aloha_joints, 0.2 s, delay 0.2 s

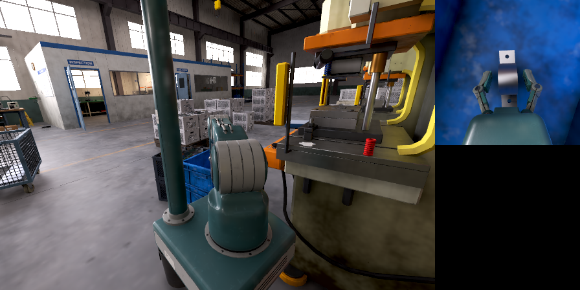R joints -54 81 55 113 -15 82, 499 590 639, 54 34 -77, 55 -84 1, 52. Base. Camera -257 -255 1174, 62 73 -29, 75 -66 -4
[-0.950, 1.412, 0.967, 1.978, -0.261, 1.437, 0.75, 0.000, 0.000, 0.000]

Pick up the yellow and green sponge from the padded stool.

[-0.950, 1.379, 1.008, 1.952, -0.258, 1.464, 0.75, 0.000, 0.000, 0.000]
